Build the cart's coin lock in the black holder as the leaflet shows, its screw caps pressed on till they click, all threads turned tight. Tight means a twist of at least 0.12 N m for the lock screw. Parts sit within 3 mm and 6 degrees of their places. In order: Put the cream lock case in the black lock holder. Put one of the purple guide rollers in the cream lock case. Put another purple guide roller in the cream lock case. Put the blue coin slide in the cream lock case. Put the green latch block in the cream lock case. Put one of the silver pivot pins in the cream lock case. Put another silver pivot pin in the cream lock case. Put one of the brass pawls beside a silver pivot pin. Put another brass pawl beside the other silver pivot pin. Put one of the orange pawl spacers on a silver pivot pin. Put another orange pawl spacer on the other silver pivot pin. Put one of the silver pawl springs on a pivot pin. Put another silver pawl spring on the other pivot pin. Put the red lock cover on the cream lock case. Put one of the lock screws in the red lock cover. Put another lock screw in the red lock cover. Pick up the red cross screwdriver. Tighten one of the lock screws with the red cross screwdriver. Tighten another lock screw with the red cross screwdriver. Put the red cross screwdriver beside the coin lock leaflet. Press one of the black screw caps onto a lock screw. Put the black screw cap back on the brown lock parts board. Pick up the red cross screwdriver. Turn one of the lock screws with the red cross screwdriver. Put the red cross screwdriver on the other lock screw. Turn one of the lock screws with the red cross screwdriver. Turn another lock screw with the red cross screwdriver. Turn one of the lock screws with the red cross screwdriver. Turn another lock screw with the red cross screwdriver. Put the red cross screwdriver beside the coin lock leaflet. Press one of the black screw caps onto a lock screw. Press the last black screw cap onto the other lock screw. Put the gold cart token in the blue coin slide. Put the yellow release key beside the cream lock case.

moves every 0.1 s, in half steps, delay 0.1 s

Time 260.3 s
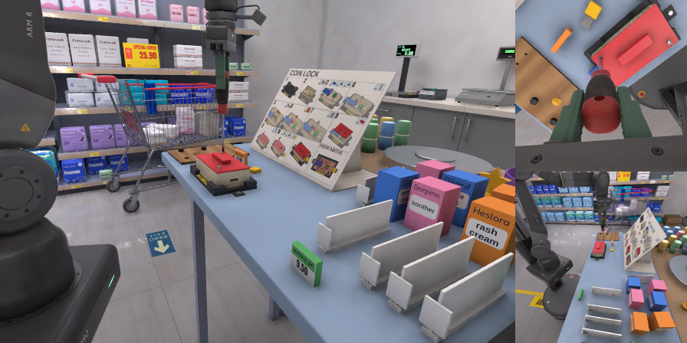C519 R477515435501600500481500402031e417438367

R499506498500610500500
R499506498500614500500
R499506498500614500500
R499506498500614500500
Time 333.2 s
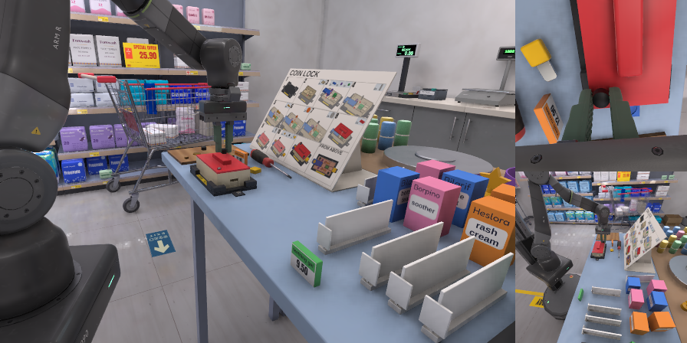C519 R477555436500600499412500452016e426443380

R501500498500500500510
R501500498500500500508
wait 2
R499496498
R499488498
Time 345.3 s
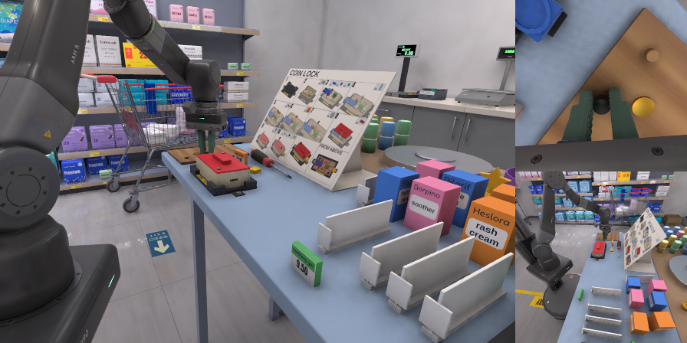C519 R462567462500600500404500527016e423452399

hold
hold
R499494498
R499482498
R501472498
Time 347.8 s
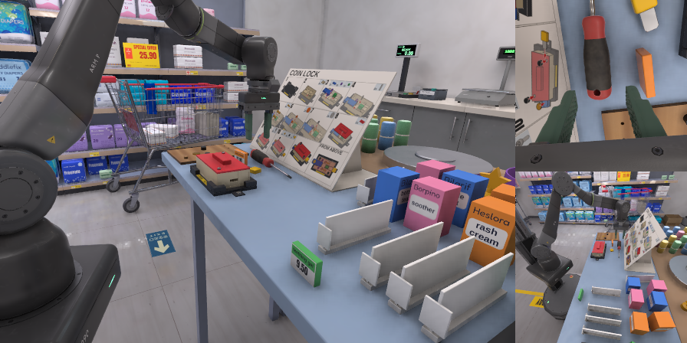C519 R499552461499600500413499451048e440457400

hold
R499500498
R501516498
R502536499502502501500
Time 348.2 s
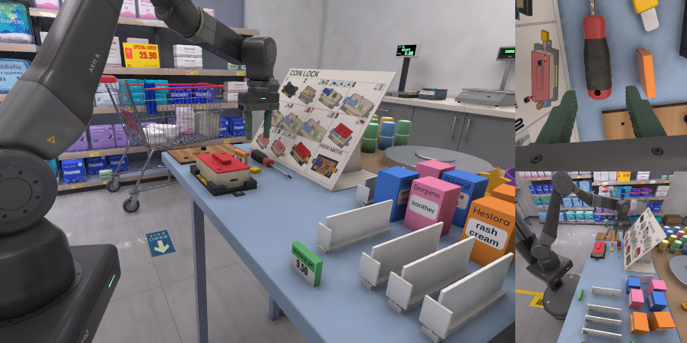C519 R499553461500600500413500451048e440457400

R504558499500504500500
R502568499
R498560499
R498538499
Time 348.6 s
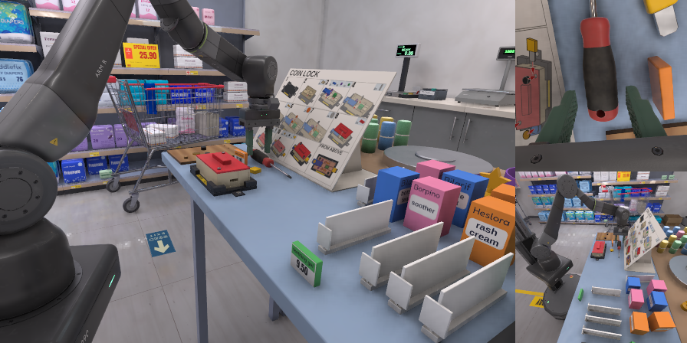C519 R500566462500600499412500453048e443461404

R499516498
R499504498
hold
hold
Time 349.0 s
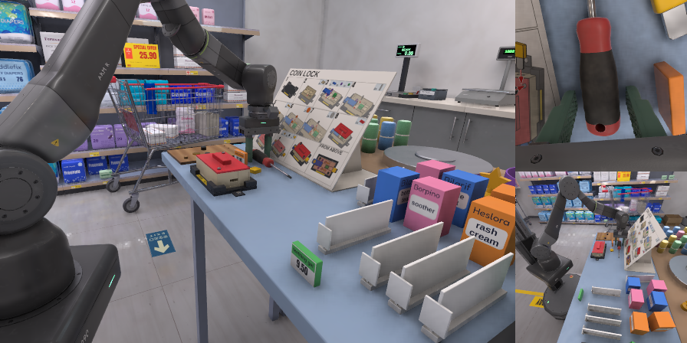C519 R500568461500600500412500453048e444462405

hold
hold
R499496498
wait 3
R498498499502500501460
R498498499502500501460
R499498498500500500460
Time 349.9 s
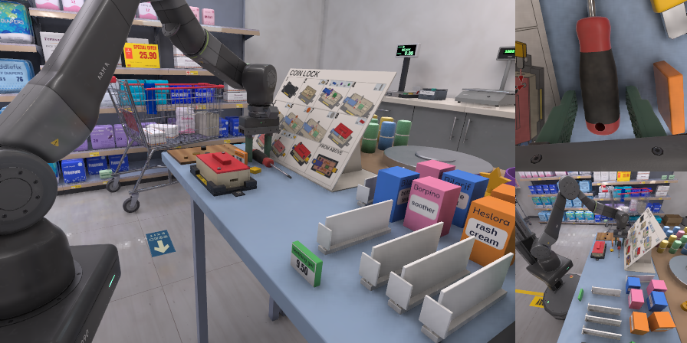C519 R500568462500600500412500453048e444462405

hold
R499498498501500498464
hold
R497486497500500500500
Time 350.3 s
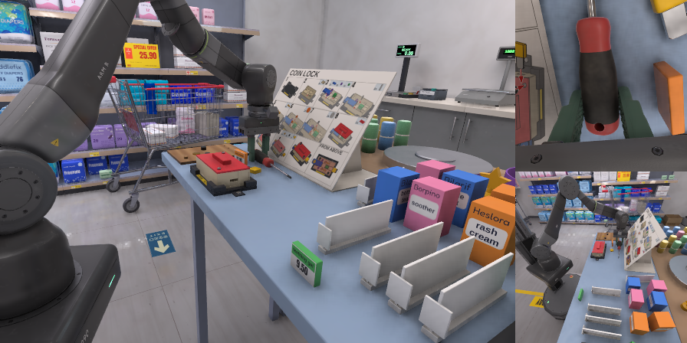C519 R500568461501600500412501453033e444462405

R499466498
R499438498
R499412498
R496394499502500501500
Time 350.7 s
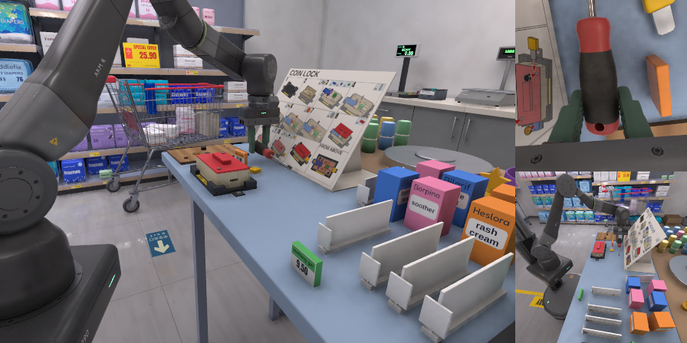C519 R500557461500600500412500453033e441458401

R496388499503500503500
R489390501511500507500
R478398504520500510500
R456416511527500514500
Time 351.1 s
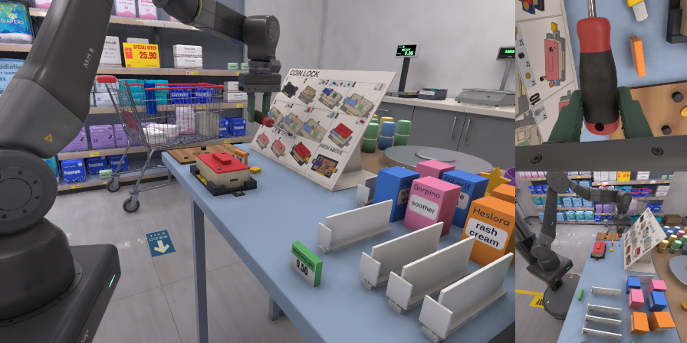C519 R498534462496600509412500453033e437452393

R433440517531498517500
R415464525534498520500
R401484527538498521500
R395496530538500521500
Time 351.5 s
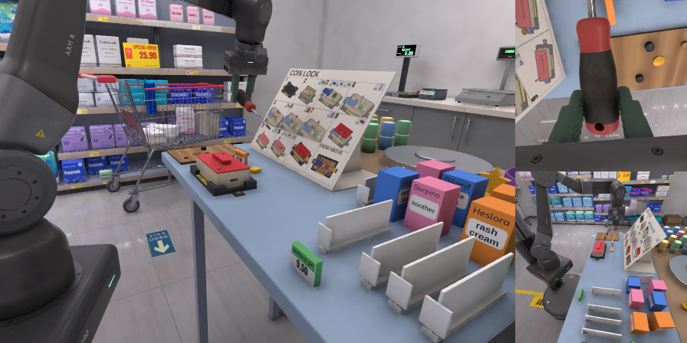C519 R481525467483593533412501452033e430445383

R392502531536500520500
R401508527530498519500
R422518520523498514500
R449534513514500508500
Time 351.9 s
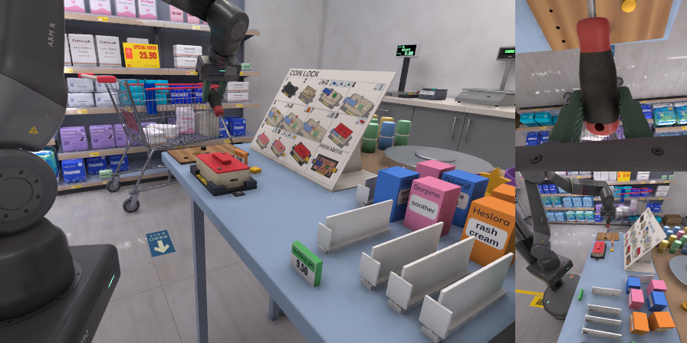C519 R461527473471580552413500451033e423442377

R478554506
R494560500502500501500
R499552498
R501530496
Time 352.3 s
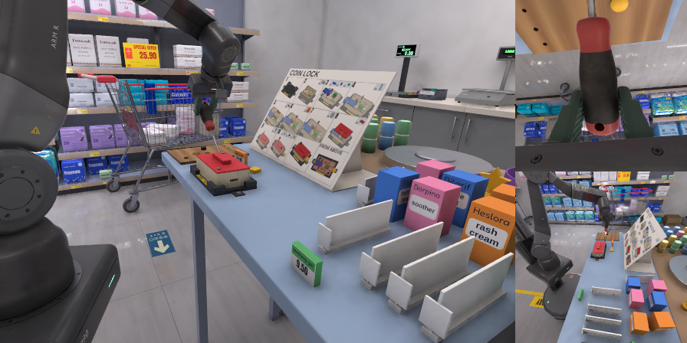C519 R458539475470578555413500452033e425443380

R499512496
hold
hold
R501498498
hold
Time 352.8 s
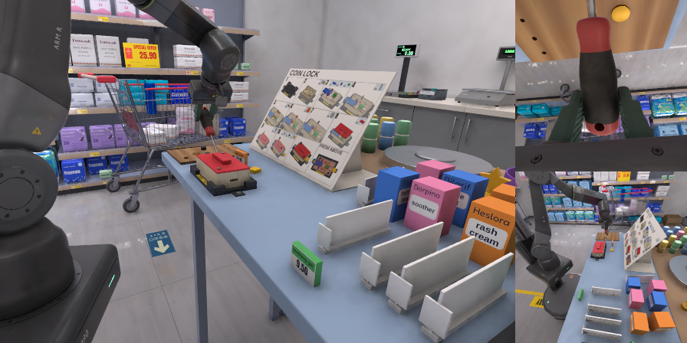C519 R458540474470578554413500452033e425444381

hold
R501500498
hold
R501498498
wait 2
R509490484493500496500
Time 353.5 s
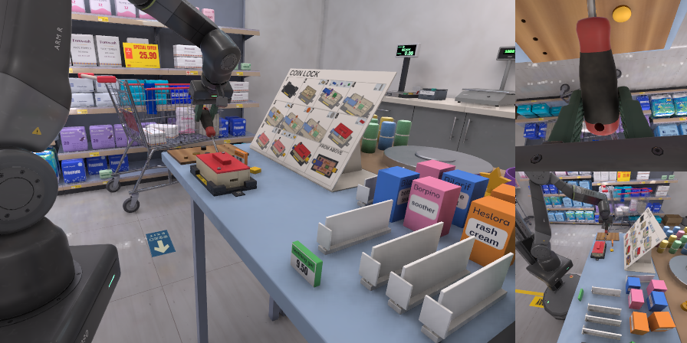C519 R458541474470578554413500452033e426444381

R517480469486500492500
R521474460480500488500
R519472460476500487500
R519470460475500485500
